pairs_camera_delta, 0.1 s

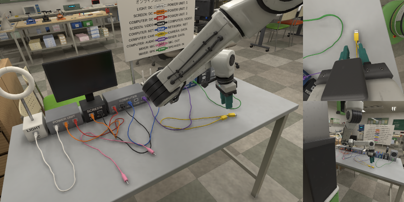R 349 11 887, 27 80 54, 18 51 -84, 31. Base. Camera 1371, -7 -85 -53

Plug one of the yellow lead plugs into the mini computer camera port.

position x=+16 y=+9 z=-3 rotation rx=+0.0 ry=+5.3 rz=+2.9 | base forward=+0 left=+0 turn_left=+0.0
